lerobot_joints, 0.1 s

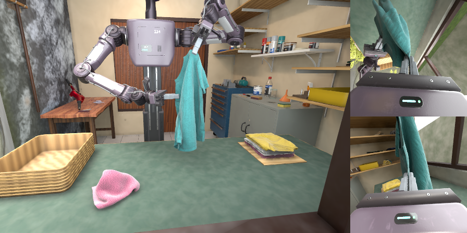R joints 33 34 -83 95 21 15 -132, 475 108 323, 47 88 10, 88 -46 -8, 2. L joints 86 64 -63 116 -75 3 54, 522 173 514, 43 -42 -80, 90 11 42, 3. Torso joints 936. Base. Camera 1298 -14 453, -95 13 -27, 13 99 0
{"right_j1.pos": 33.4, "right_j2.pos": 33.6, "right_j3.pos": -83.4, "right_j4.pos": 95.3, "right_j5.pos": 21.1, "right_j6.pos": 14.9, "right_j7.pos": -132.4, "right_grip.pos": 2, "left_j1.pos": 85.5, "left_j2.pos": 63.9, "left_j3.pos": -62.8, "left_j4.pos": 115.9, "left_j5.pos": -75.1, "left_j6.pos": 3.2, "left_j7.pos": 53.9, "left_grip.pos": 2, "t1.pos": 936.2, "forward.pos": 0.0, "left.pos": 0.0, "turn_left.pos": 0.0}

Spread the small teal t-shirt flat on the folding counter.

{"right_j1.pos": 35.9, "right_j2.pos": 37.4, "right_j3.pos": -83.7, "right_j4.pos": 99.1, "right_j5.pos": 17.9, "right_j6.pos": 11.7, "right_j7.pos": -132.4, "right_grip.pos": 0, "left_j1.pos": 85.3, "left_j2.pos": 64.2, "left_j3.pos": -62.8, "left_j4.pos": 115.9, "left_j5.pos": -74.8, "left_j6.pos": 2.9, "left_j7.pos": 53.4, "left_grip.pos": 4, "t1.pos": 936.2, "forward.pos": 0.0, "left.pos": -0.1, "turn_left.pos": 0.0}
